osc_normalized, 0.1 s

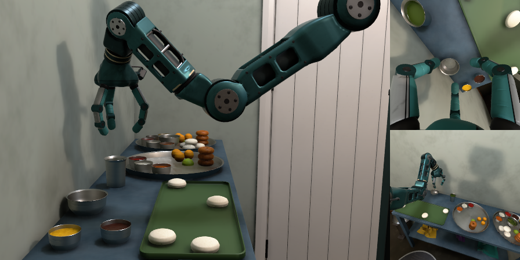R 593 39 188, 0 0 -100, -55 83 0, 68, tips 0 -43 152, 37 21 152, -37 21 153. Base. Camera 343 953 323, 8 -99 -15, -100 -8 1

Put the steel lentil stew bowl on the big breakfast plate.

[0.013, 0.148, -0.002, -0.009, -0.003, 0.032, 0.07, 0.000, 0.000, 0.000, 0.000, 0.000, 0.000, 0.000, 0.000, 0.000, 0.000, 0.000, 0.000]
